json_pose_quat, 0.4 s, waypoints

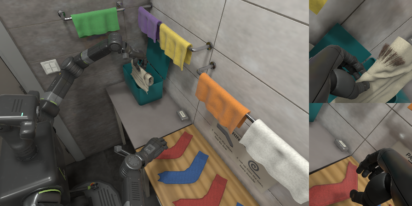R 505 -99 981, 38 18 -91, 82 39 42, 35, tips 15 22 124, 21 72 125, 4 72 125, -13 73 122, -28 75 109. L 618 322 1142, 10 2 -99, -99 7 -10, 10, tips 16 -33 125, 21 -61 127, 4 -57 125, -13 -53 120, -27 -52 109. Base. Camera 310 -476 1755, 30 61 -73, 90 -44 0
{"right": {"position": [0.505, -0.099, 0.981], "rotation": [0.115, 0.522, 0.825, 0.184], "gripper": 0.035, "thumb": [0.015, 0.022, 0.124], "index": [0.021, 0.072, 0.125], "middle": [0.004, 0.072, 0.125], "ring": [-0.013, 0.073, 0.122], "little": [-0.028, 0.075, 0.109]}, "left": {"position": [0.618, 0.322, 1.142], "rotation": [0.044, -0.682, 0.730, -0.025], "gripper": 0.010, "thumb": [0.016, -0.033, 0.125], "index": [0.021, -0.061, 0.127], "middle": [0.004, -0.057, 0.125], "ring": [-0.013, -0.053, 0.120], "little": [-0.027, -0.052, 0.109]}, "base": [0.000, 0.000, 0.000]}

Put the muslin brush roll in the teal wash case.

{"right": {"position": [0.505, -0.099, 0.980], "rotation": [0.114, 0.522, 0.825, 0.185], "ring": [-0.013, 0.073, 0.121]}, "left": {"position": [0.659, 0.449, 1.120], "rotation": [0.045, -0.682, 0.729, -0.025], "gripper": 0.000, "thumb": [0.018, -0.059, 0.115], "index": [0.020, -0.041, 0.120], "middle": [0.004, -0.051, 0.122], "ring": [-0.012, -0.052, 0.120], "little": [-0.027, -0.053, 0.109]}}
